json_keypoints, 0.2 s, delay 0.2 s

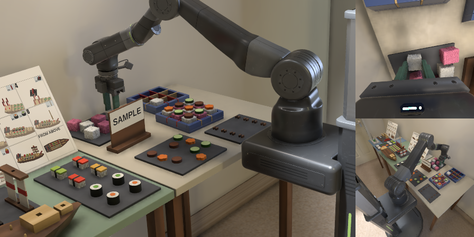R 759 91 44, 0 0 -100, -100 7 0, 37. Base. Camera -763 1358 800, 64 -67 -38, -74 -67 -6
{"arm": {"points": [758.9, 91.4, 164.4, 787.8, 89.3, 44.5, 730.5, 93.3, 44.4]}, "base": [0.0, 0.0, 0.000]}

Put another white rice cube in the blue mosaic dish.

{"arm": {"points": [767.8, 52.9, 218.4, 795.3, 51.0, 98.5, 740.9, 54.8, 98.4]}, "base": [0.0, 0.0, 0.001]}
